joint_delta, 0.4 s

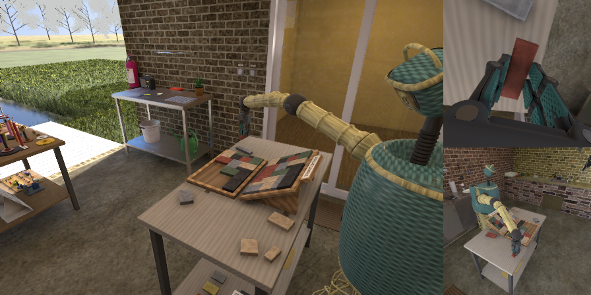R joints 111 21 -22 36 14 -74 67, 943 -651 89, 0 0 -100, 99 -14 0, 31. Torso joints 566. Base. Camera 192 806 756, 49 -76 -43, -84 -54 -1

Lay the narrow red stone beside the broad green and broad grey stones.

R569440500649497572506490
